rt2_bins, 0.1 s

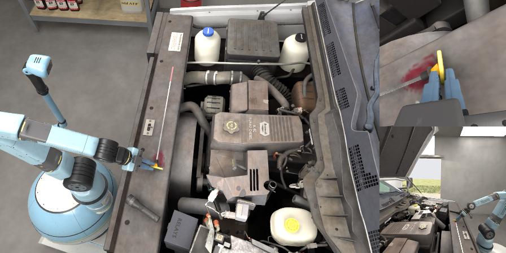R 505 78 1138, 63 26 -73, 5 -95 -29, 11. Camera 842 -426 2322, -16 53 -83, 96 29 0

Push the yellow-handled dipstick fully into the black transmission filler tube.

0 128 128 128 128 128 128 255
